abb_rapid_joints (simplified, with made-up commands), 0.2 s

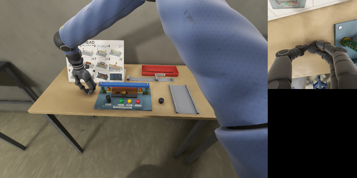R joints 117 -11 -124 86 -52 29 -60, 721 268 26, -1 0 -100, -37 -93 0, 24, tips 0 -25 176, 15 21 178, -15 22 178. Torso joints 602. Base. Head -4 43. Camera 139 -6 573, 72 -5 -69, -7 -100 0
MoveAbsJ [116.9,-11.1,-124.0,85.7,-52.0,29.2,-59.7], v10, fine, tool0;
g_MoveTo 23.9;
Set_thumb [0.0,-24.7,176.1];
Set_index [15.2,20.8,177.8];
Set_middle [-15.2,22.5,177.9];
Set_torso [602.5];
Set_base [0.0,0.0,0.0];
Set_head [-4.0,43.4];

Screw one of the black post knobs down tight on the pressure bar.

g_MoveTo 8.8;
Set_thumb [0.0,-15.7,173.1];
Set_index [15.2,13.8,175.8];
Set_middle [-15.2,15.3,175.3];
Set_base [0.0,0.1,0.0];
